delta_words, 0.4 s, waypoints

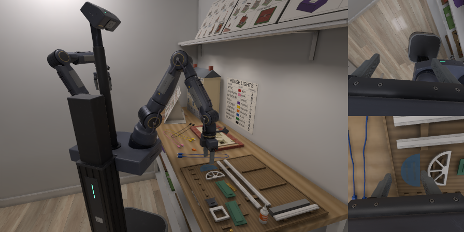R 163 525 855, 0 100 1, 26 1 -97, 62. L -533 241 1398, 0 100 0, 94 0 -34, 110. Base. Camera 1471, -1 32 95, 100 3 0

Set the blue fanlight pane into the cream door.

R left 9 near 12 tipaway 0 L right 0 B500500500
